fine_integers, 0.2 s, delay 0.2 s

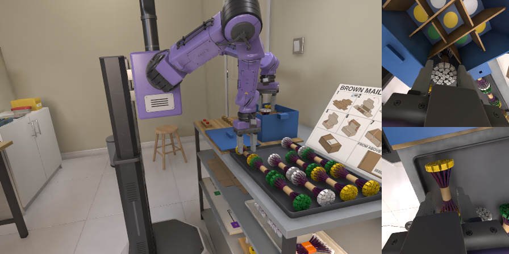R 366 -231 51, 0 0 -100, 100 -1 0, 44. L 550 -58 165, -3 -2 -100, 69 -72 0, 47. Base. Camera -6 -997 407, 18 94 -29, 97 -21 -7
36596,-23064,5148,-22374,-22053,-13,4405,54974,-5826,16452,29039,11687,-495,4690,0,0,0

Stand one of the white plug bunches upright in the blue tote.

36563,-23070,3262,-22360,-22079,-31,4405,54960,-5856,13870,29025,11683,-477,3594,-2,0,1
